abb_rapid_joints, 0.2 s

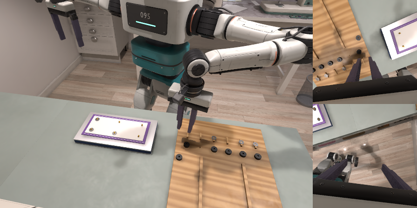R joints 118 79 -88 128 -66 110 -127, 299 -329 230, 0 0 -100, 0 -100 0, 128. L joints 109 75 -112 127 -88 84 60, 348 316 79, 1 0 -100, 16 -99 1, 28. Torso joints 318. Base. Camera 766 479 587, -61 -42 -67, -57 82 0
T_ROB_R: MoveAbsJ [118.4,79.5,-87.8,128.2,-66.2,109.8,-126.9], vmax, fine, tool0;
T_ROB_R: g_MoveTo 128.0;
T_ROB_L: MoveAbsJ [109.4,75.3,-112.4,127.4,-88.4,83.8,60.3], vmax, fine, tool0;
T_ROB_L: g_MoveTo 28.4;
Set_torso [317.5];
Set_base [0.0,0.0,0.0];

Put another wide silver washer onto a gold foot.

T_ROB_R: MoveAbsJ [118.4,79.4,-87.8,128.3,-66.2,109.8,-126.8], vmax, fine, tool0;
T_ROB_L: MoveAbsJ [110.1,86.2,-111.8,129.8,-90.1,87.9,52.7], vmax, fine, tool0;
Set_base [-0.2,0.0,0.0];
